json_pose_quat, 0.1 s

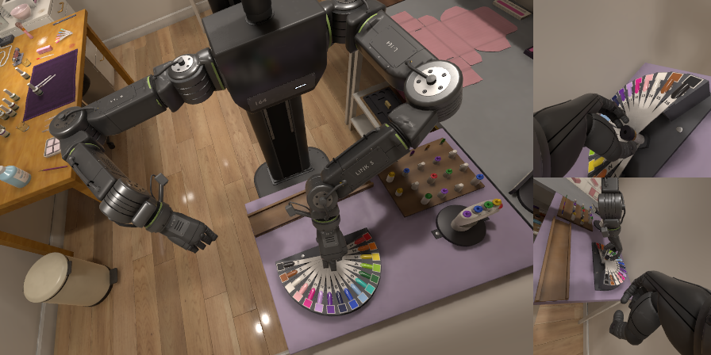R 419 -311 211, 0 0 -100, 65 76 0, 6, tips 15 26 91, 15 53 92, 5 37 62, -8 34 56, -18 33 50. L 528 -50 70, -1 0 -100, -99 17 1, 28, tips 13 -19 104, 20 -60 105, 6 -60 105, -8 -34 55, -18 -33 50. Base. Camera 684 -107 809, -51 -2 -86, 30 93 -20
{"right": {"position": [0.419, -0.311, 0.211], "rotation": [0.000, -0.347, -0.938, 0.000], "gripper": 0.006, "thumb": [0.015, 0.026, 0.091], "index": [0.015, 0.053, 0.092], "middle": [0.005, 0.037, 0.062], "ring": [-0.008, 0.034, 0.056], "little": [-0.018, 0.033, 0.050]}, "left": {"position": [0.528, -0.050, 0.070], "rotation": [0.004, 0.645, -0.764, 0.000], "gripper": 0.028, "thumb": [0.013, -0.019, 0.104], "index": [0.020, -0.060, 0.105], "middle": [0.006, -0.060, 0.105], "ring": [-0.008, -0.034, 0.055], "little": [-0.018, -0.033, 0.050]}, "base": [0.000, 0.000, 0.000]}

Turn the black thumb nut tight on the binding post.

{"right": {"position": [0.419, -0.312, 0.211], "ring": [-0.008, 0.034, 0.055], "little": [-0.018, 0.033, 0.049]}, "left": {"position": [0.528, -0.051, 0.070], "rotation": [-0.001, 0.811, -0.585, -0.003], "gripper": 0.024, "thumb": [0.013, -0.021, 0.104], "index": [0.020, -0.055, 0.105], "middle": [0.006, -0.057, 0.105], "ring": [-0.008, -0.034, 0.056]}}
